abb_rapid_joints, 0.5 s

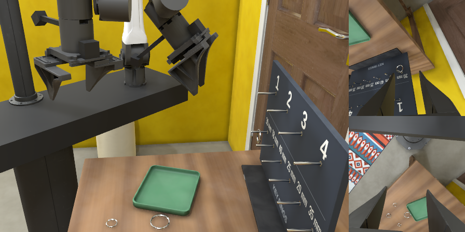R joints 47 27 69 86 91 48, 277 -24 187, -1 -4 -100, 2 100 -4, 75. L joints 26 -1 112 43 122 42, 394 214 166, 56 33 -76, -43 90 7, 46. Camera 871 -315 436, -65 63 -44, 69 72 1
T_ROB_R: MoveAbsJ [46.9,26.7,69.2,86.4,90.9,47.9], vmax, fine, tool0;
T_ROB_R: g_MoveTo 75.0;
T_ROB_L: MoveAbsJ [25.6,-0.7,112.0,42.9,122.4,41.8], vmax, fine, tool0;
T_ROB_L: g_MoveTo 46.0;

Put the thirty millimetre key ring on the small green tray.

T_ROB_L: MoveAbsJ [30.4,7.0,114.2,28.2,139.7,51.2], vmax, fine, tool0;
